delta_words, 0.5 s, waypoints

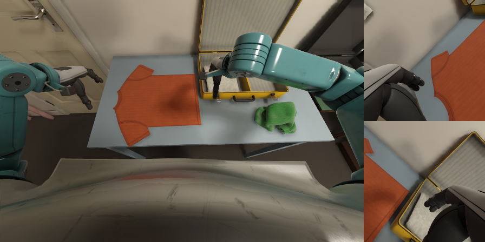R 122 370 326, 0 100 0, 1 0 100, 96, tips 15 -12 123, 21 106 124, 4 106 125. L -320 362 276, 0 100 0, -1 0 -100, 96, tips 15 12 123, 21 -106 124, 4 -106 125. Base. Head 1 66. Camera 554, 0 91 41, 100 0 0

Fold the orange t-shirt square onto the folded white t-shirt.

R left 1 L left 1 down 1 B503605517
